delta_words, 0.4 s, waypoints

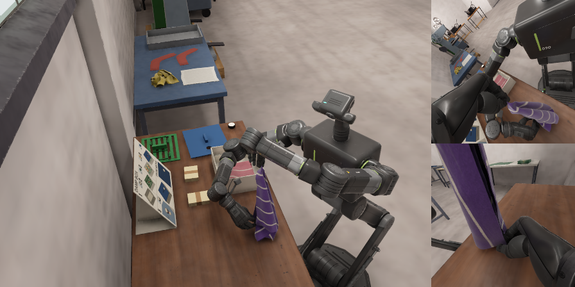R 84 1300 1205, 64 75 19, 29 -1 -96, 0, tips 15 38 126, 20 49 125, 3 47 126, -13 47 122, -27 49 109. L 110 985 1219, 0 100 0, -27 0 -96, 0, tips 11 -45 124, 21 -47 125, 4 -50 127, -13 -47 122, -28 -49 109. Base. Camera 1356, -4 58 81, 100 7 0

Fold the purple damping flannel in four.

R left 3 up 37 cw 10 tipleft 5t502526489i500489495m501494497r500500500l500500500 L right 9 up 3 near 50 ccw 12t506481492i498509496m501508496r500500500l500499500 B500500500
